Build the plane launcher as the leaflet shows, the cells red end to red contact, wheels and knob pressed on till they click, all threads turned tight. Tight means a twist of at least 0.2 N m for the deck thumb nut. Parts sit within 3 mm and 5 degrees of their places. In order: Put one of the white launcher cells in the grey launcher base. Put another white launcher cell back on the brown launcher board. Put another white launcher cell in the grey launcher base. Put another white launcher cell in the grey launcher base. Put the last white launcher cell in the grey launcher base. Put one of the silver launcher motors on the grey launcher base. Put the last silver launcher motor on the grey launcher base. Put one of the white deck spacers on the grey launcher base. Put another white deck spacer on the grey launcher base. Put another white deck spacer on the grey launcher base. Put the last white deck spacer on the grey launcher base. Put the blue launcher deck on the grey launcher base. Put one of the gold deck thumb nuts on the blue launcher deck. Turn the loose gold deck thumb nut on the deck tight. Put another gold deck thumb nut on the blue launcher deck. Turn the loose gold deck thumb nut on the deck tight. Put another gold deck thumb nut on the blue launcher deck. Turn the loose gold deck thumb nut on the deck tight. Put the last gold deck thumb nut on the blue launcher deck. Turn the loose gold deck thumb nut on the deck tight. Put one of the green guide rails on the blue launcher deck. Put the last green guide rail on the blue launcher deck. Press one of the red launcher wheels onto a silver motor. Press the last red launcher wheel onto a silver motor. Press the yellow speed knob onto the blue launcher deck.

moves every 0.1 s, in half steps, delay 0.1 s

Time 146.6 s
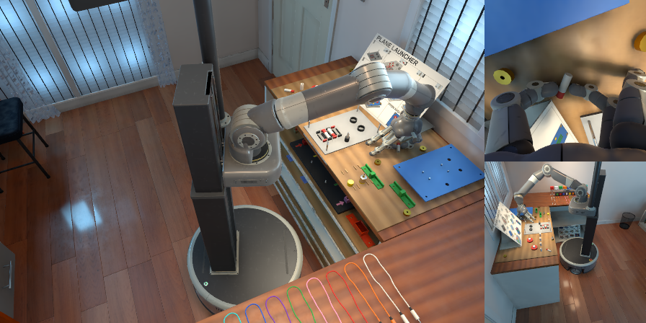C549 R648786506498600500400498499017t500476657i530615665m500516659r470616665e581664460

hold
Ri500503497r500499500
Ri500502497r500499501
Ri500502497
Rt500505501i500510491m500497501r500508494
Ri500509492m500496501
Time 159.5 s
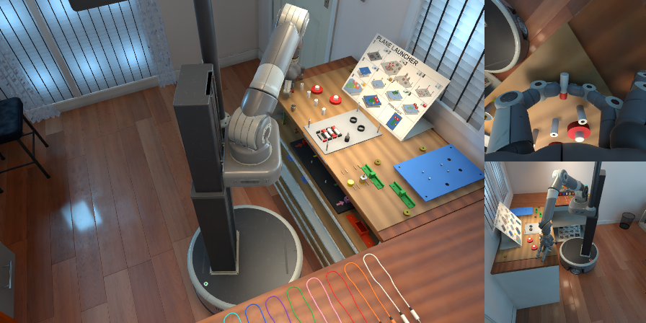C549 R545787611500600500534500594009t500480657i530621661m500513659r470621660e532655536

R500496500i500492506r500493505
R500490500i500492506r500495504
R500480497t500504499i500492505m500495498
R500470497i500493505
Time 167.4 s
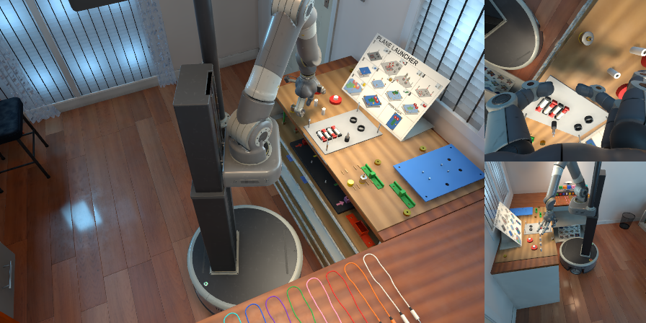C549 R554767557504600505549494587037t500468658i530621660m500529660r470624657e527620498

R462508572498454501500
R476514549500468500500t500501500
R491516526500482500500i500503497
R498512510
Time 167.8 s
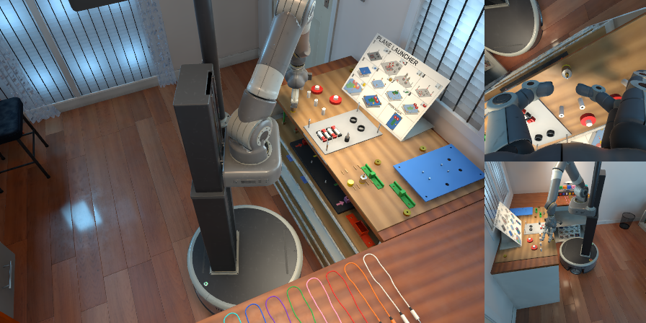C549 R545769573501600504516496599037t500468658i530621661m500529660r470624657e530626506

R501510502
Ri500503497
hold
R502500499i500503497
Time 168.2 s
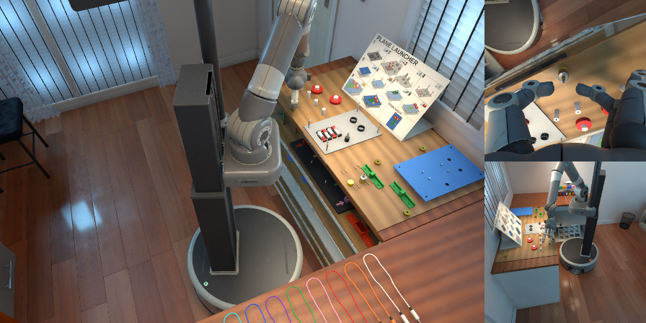C549 R545771575501600504513496599036t500469658i530619662m500529660r470624657e531628508

Ri500506494
hold
hold
R499510498
R499522498
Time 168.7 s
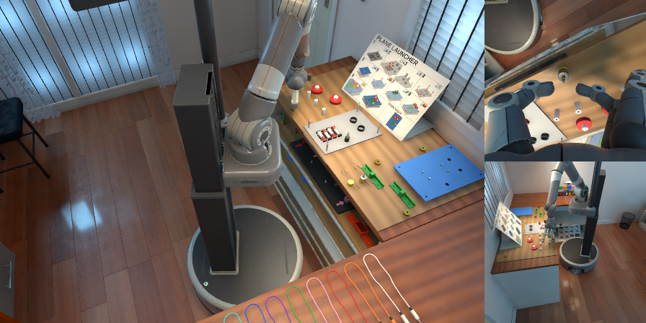C549 R545771575501600504513496599036t500469658i530619662m500529660r470624657e532628508

R497530500501498502500
R497532500
R499534498
R499534498
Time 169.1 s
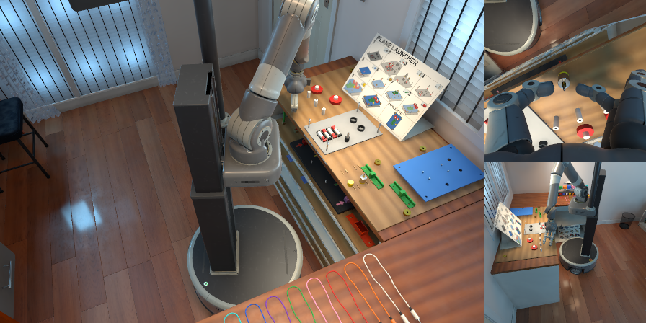C549 R545778574500600504512496599036t500469658i530619662m500529660r470624657e534631511

R498526501
R500516500
hold
hold
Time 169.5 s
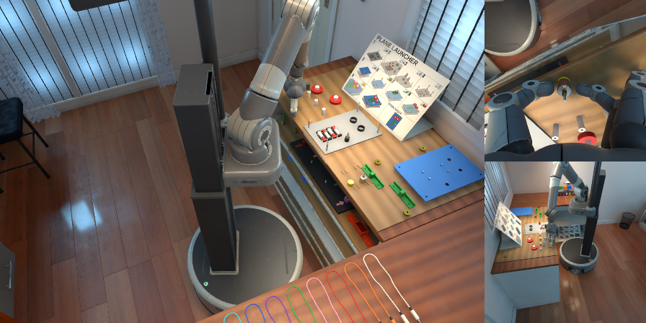C549 R545783574500600505512495599036t500469658i530619662m500529660r470624657e535634514

hold
Rt500505500m500495500
hold
Rm500495500
Rt500503500m500495500
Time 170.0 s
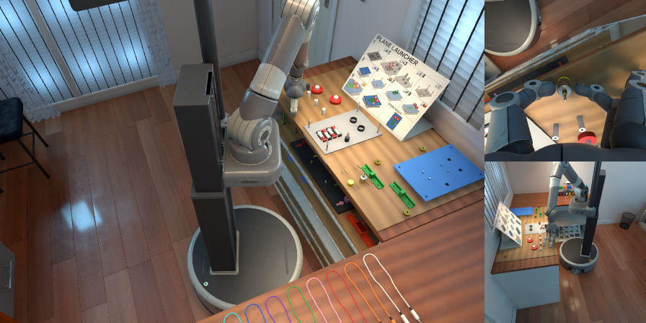C549 R545783574500600505512495599029t500472658i530619662m500525660r470624657e535634514

Rt500503500m500495500
Rm500495500
Rt500503500m500495500
Rt500499500m500499500
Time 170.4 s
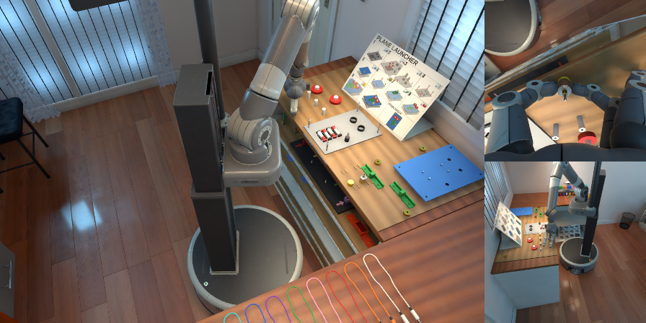C549 R545783574500600505512495599021t500475658i530619662m500520660r470624657e535634514

Rt500501499i500505496m500497498r500498502
Rt500503497i500501499m500493496r500494505
Rt500505497i500496503m500491495r500493506
Ri500492506m500492496r500492506
Rt500506498i500493505m500491497r500492506
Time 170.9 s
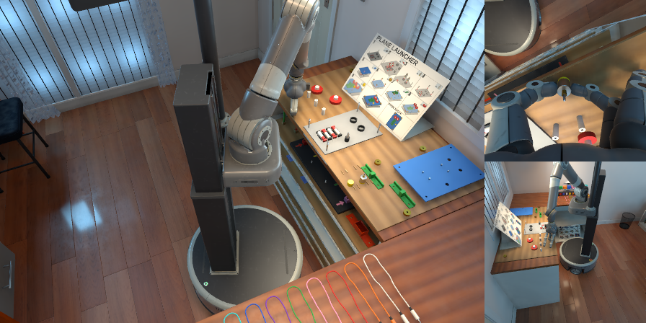C549 R545783574500600505512495599019t500475657i530618663m500518659r470620661e535634514

Ri500496503r500492506
R502488499r500492505
R502468499t500506498i500501499m500491496r500492505
R518450493r500492505
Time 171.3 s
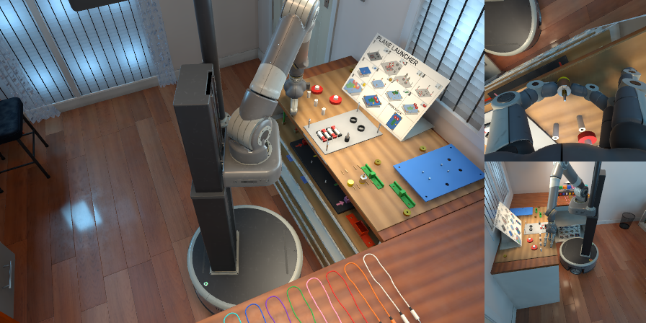C549 R545782574500600505512495599019t500476657i530608671m500518660r470611667e535633514

R543442482r500492505
R570452474500502500500i500497502r500492505
R590474467i500495503r500491504
R602492463
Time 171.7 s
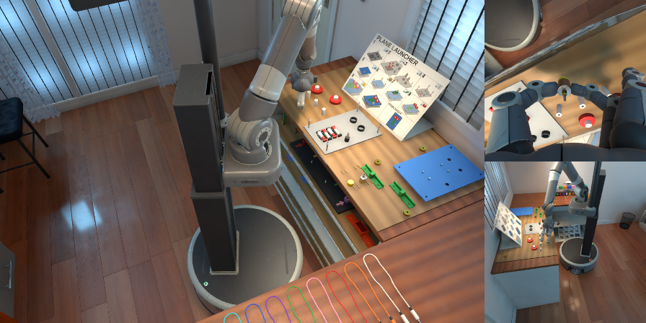C549 R554771571501600505513495599019t500476658i530608670m500518660r470602673e536628505

R605500460498502501500
R605500460
R604500461500502500500i500498501r500499501
R604500461
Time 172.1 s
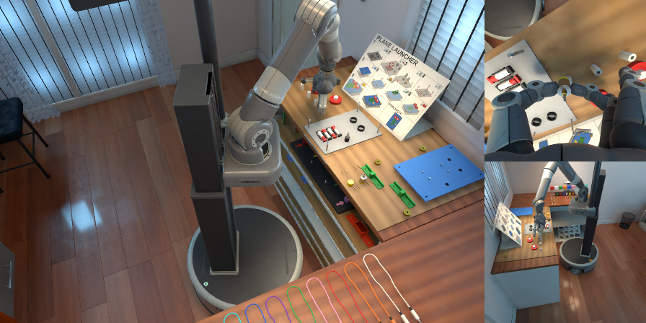C549 R577770562500600504514496599019t500476658i530603673m500518660r470595676e545631498

R605500460
R597502462502502499500
R583506468i500498501
R563512478
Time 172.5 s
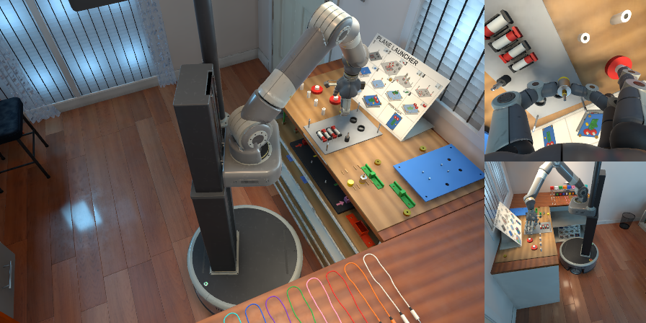C549 R600771554499600505515495599019t500476658i530602674m500518660r470594676e555636492

R538518486
R520518493
R509512498
R504508499
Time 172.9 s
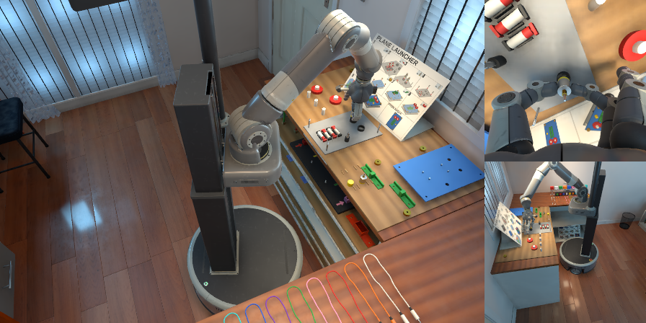C549 R610774550500600505515495599019t500476658i530600674m500518660r470594676e560640490

R503506500
R503504500
R500502500
R500502500
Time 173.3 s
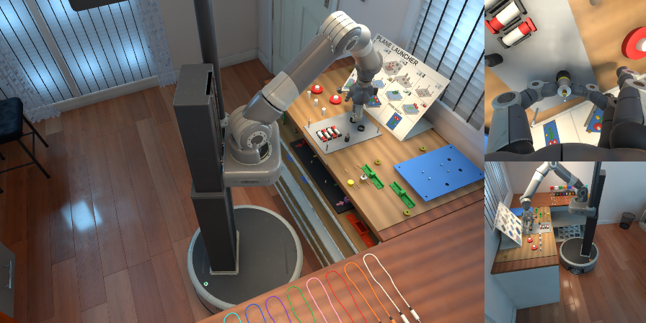C549 R611776550500600505515495599019t500476658i530600674m500518660r470594677e561642491

hold
hold
hold
R497508500499502498500
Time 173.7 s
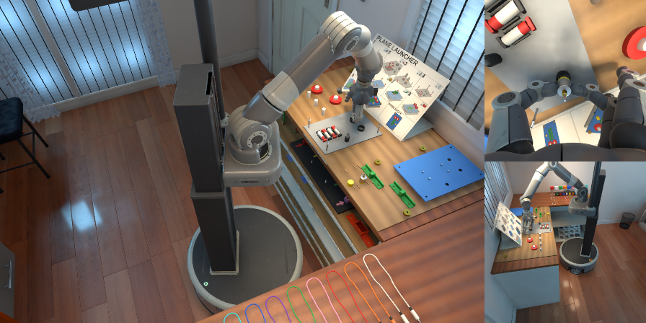C549 R611776550500600505515495599019t500476658i530600674m500518660r470594677e561642491

R497518500
R498520501
R500516500
R499514498
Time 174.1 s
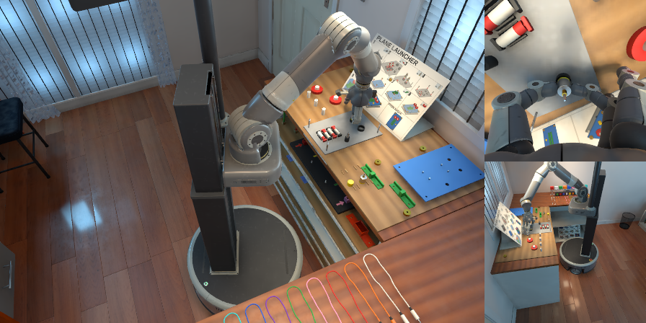C549 R611779550501600505516495599019t500476658i530600674m500518660r470594677e562643492

R499510498
hold
hold
hold
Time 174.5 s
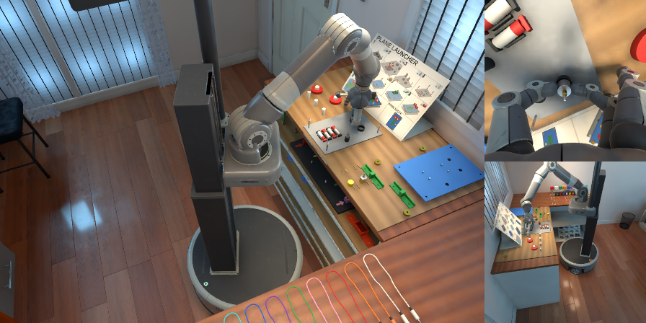C549 R611781550501600505516495599019t500476658i530600674m500518660r470594677e563644493

hold
hold
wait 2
R499500498498500501500t500503499m500495498
Rt500500499m500499500
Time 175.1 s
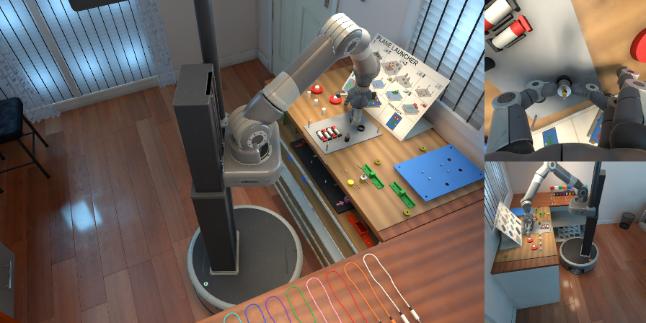C549 R610781550501600504516496599019t500476658i530600674m500518660r470594677e563644493

Rt500498500m500501500
R499496498t500497500m500502500
R500476500t500496500m500504500
R500454497t500492500i500507496m500510499r500509496
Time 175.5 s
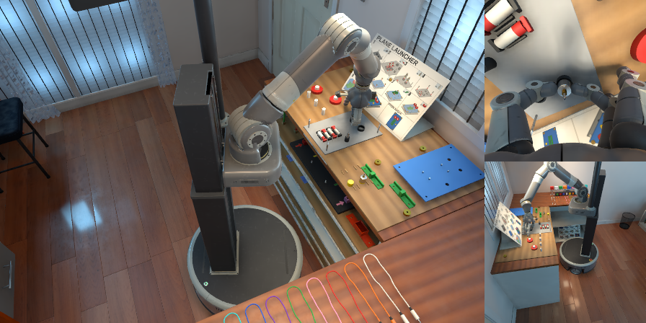C549 R610780550500600504516496599023t500474658i530600674m500520660r470594677e563644493

R496438480t500494500i500514491r500517491
R495432457500498500500t500497500i500519487m500506500r500517491
R492444423500494500500i500517488r500516489
R487464395500494500500i500512491r500513490
